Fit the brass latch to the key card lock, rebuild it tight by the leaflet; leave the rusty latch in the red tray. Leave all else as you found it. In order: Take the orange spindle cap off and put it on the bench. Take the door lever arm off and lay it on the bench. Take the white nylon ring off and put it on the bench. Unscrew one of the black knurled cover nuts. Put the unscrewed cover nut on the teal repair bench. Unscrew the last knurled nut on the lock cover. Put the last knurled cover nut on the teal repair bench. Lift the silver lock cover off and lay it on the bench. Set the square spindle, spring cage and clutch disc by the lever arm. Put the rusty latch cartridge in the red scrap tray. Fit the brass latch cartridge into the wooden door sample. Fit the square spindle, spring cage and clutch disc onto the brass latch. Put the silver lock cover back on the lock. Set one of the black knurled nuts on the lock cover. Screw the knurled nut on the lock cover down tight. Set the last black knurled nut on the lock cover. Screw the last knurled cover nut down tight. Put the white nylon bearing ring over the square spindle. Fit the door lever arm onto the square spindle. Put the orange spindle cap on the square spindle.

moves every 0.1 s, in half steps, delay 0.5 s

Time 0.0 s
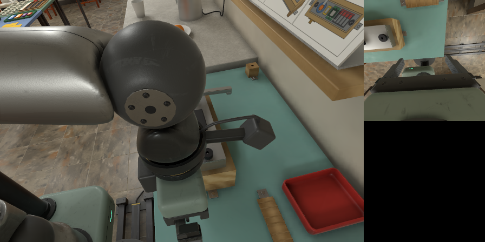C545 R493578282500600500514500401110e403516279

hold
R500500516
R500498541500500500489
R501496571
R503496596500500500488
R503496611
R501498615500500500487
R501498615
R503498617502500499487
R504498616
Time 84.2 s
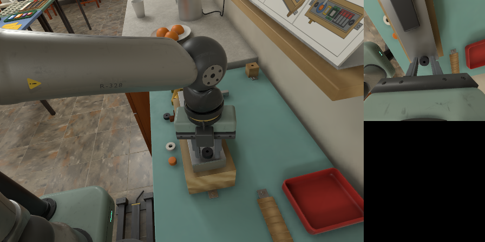C545 R502598318500600500598500480032e422519282

R500500500500522500500
hold
hold
R500500500500500500482
hold
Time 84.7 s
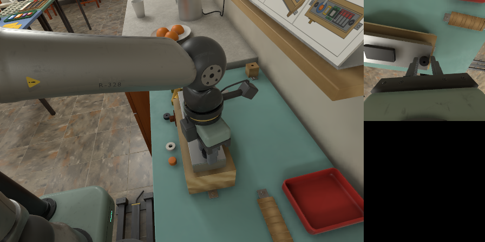C545 R503598318501600500524500403032e421519283

hold
hold
R500500500500492500500
R500500500500452500500
R500500500500408500500
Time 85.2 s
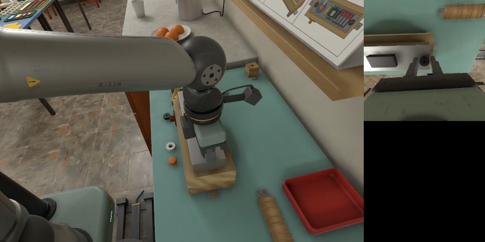C545 R503598318501600500520500402023e421519283

R500500500500388500500
R500500500500386500500
R500500500500386500500
R500500500500386500500
R500500500500384500500
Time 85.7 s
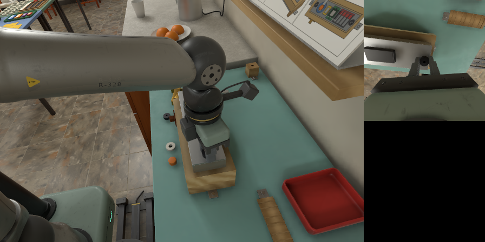C545 R503598318501600500544500410023e422519283

R500500500500386500500
R500500500500386500500
R500500500500384500500e505500491
R500500500500384500500
R500498500500386500500
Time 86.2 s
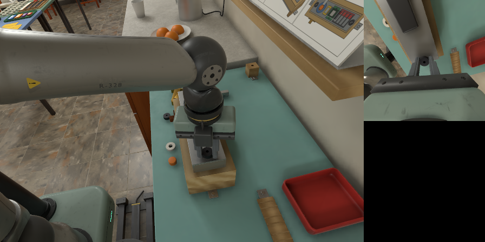C545 R502598318500600501600500497023e422519282

R500494500500386500500
R500492500500394500500
R502494499500434500500
R500498500500476500500
hold
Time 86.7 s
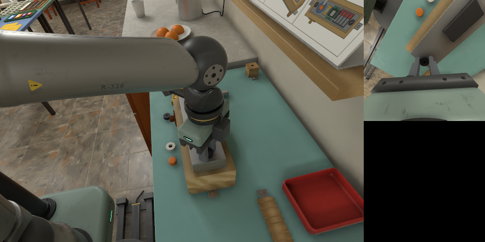C545 R502598318500600500549500587022e423519281

hold
R500490500500502500490
R497478497500504500500
R493458485500516500500
R490444472500532500500
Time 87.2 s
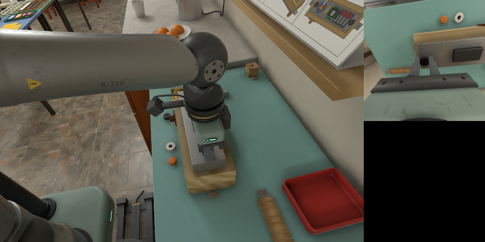C545 R503597318500600500488500599022e423519280

R486452457500546500500
R482476450500556500500
R482510453500566500500
R484542459500574500500
R489564468498582501500
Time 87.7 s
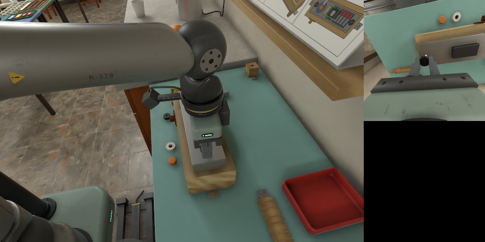C545 R502591316500600500497500600022e421518280

R491574476498590501500
R496580485500594500500
R497584490500594500500
R496590493499592498500
R496592495499586498500
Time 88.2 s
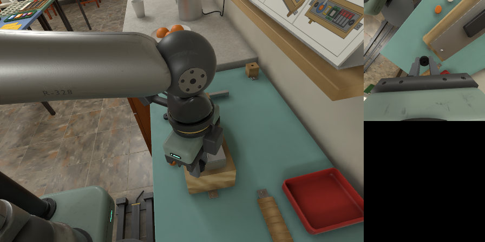C545 R497594303500600500562500578022e411517280

R499580498500560500500
R500562497500534500500
R500540500
R498522501
R500510500500500500500
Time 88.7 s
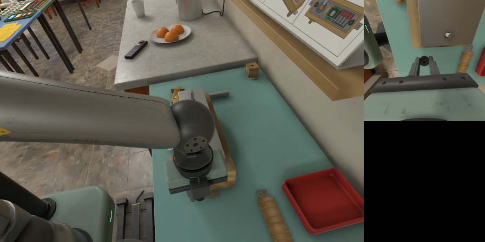C545 R496615300500600500599500511022e416517279

R500504500500500500518
hold
R500500500
hold
hold
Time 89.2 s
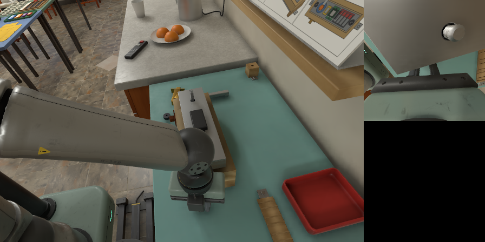C545 R496628300500600500599500488022e424519278

hold
R500484500
R500464500500502500503
R500432503503512500500
R499406506504522499508
R500388513507538496500
R502382524510552497510
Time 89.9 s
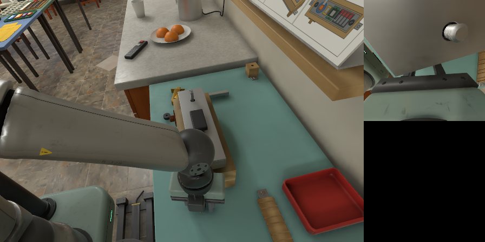C545 R496627300500600500599500488040e423519278

R502384537512562495500
R503390552513568494510
R506404573512570493500
R507422590511570491509
R506452609508568488500
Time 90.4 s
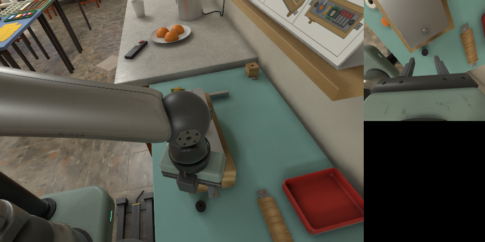C545 R496605302502600504594499466061e413517280

R507482616507566489507
R508522610505558491500
R506550596505548491500
R502560566502530493500
R500554531502514496500
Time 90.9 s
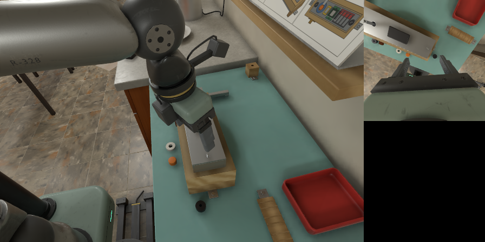C545 R497579321515598509554500416080e404516282

R500532510
hold
hold
hold
R500522497
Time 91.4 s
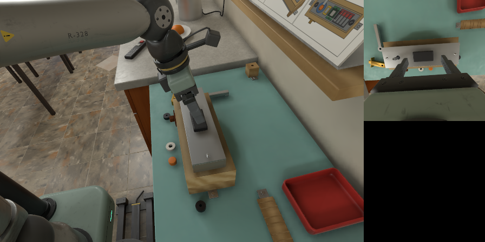C545 R498588345525597503515500401087e415518285

R502540499
R500540500e517504496
R498530501
R499518498
R500508500
hold
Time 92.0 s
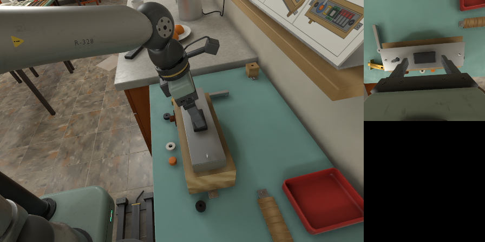C545 R499593346526596504514500401087e417518285

hold
R498500501498500501460
R500500500498500501460
R500500500500500500460
R500500500500500500490
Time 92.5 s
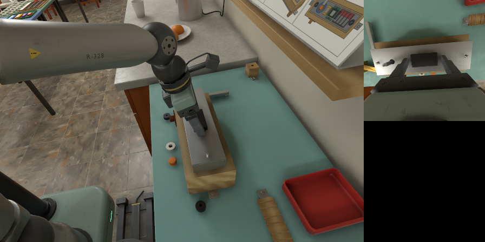C545 R499599346526596504514500401087e419518284

R500500500500500500490
R500500500500500500490
hold
hold
hold
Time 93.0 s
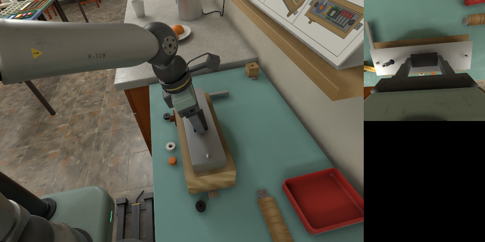C545 R499599346526597504514500401069e419518284

hold
R500478500
R500454500
R500438500
R500434500
R500432500
R501436502
R515450503
R534468503
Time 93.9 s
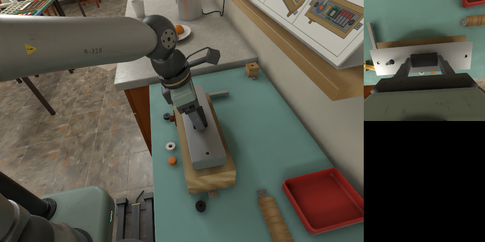C545 R499594346526597503514500401069e418518284

R562494509
R584520514
R591548516
R582568515
R564586512
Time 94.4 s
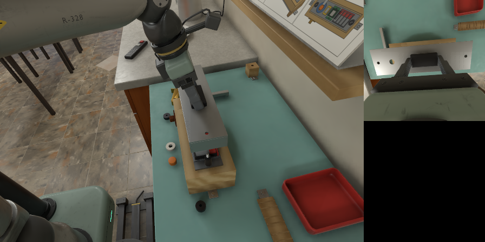C545 R500578346526597503514500401069e417518284

R547598510
R526604507
R511604504
R502586499e526514500
R497564500
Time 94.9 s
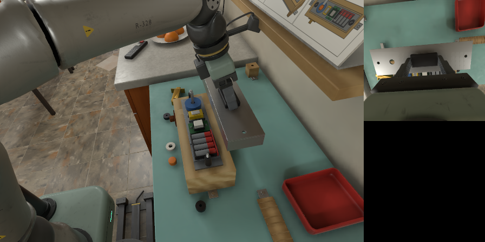C545 R520586349525597503514500401069e439525287

R496540498
R496522501
R498508501
R500504500500502500518
hold
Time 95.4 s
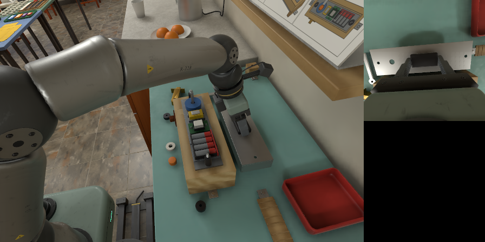C545 R528613351526597503514500401069e450531289

R499502498500500500500
hold
R500500500
hold
hold
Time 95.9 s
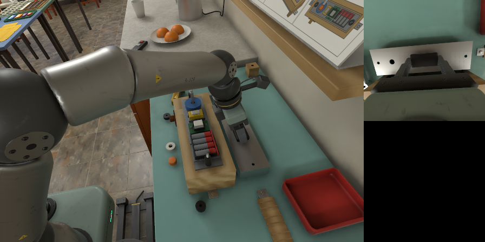C545 R527619351526597503514500401071e452532289

R500486500
R498470501500500500492
R485446507500500503500
R468430518499500508483
R449422529499500514500
R434424536497500518481
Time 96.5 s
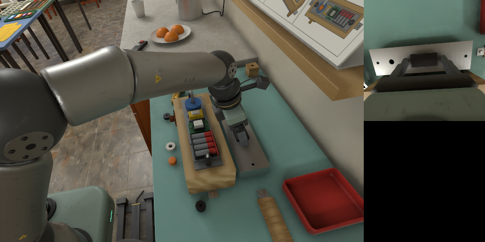C545 R527619351526597503514500401087e452532289

R425428541496500521500
R422434543496500521486
R425446544496500521500
R428456541498500517500
R444478530499500511500
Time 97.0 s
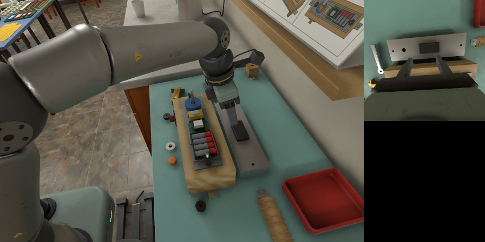C545 R519602355518598503514500401048e447529289

R464496519
R483504511
hold
hold
R502500499
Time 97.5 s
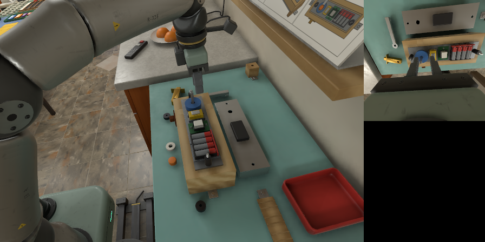C545 R498586367501600500514500401029e442527295

R502502499
R500510500
R500520500e509504495
R500536500
R502548499
R500546500
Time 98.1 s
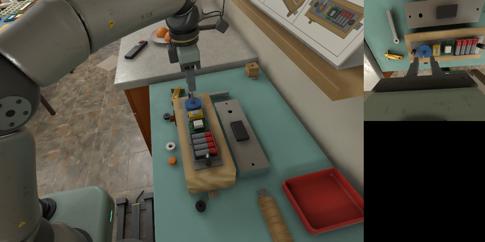C545 R495587369500600500514500401029e442527295

R500538500
R500524500
R500512500
hold
hold
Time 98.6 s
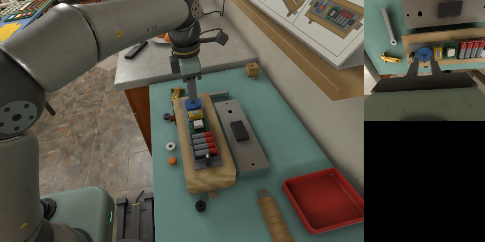C545 R496597368500600500514500401029e444528295

R500498500500500500471
hold
hold
hold
hold
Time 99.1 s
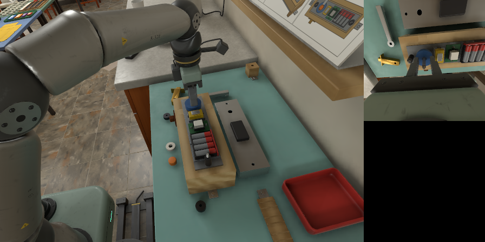C545 R496600369500600500514500401029e444529295

hold
R500480500
R500458500
R498444501
R500438503
R500428510
R502424522
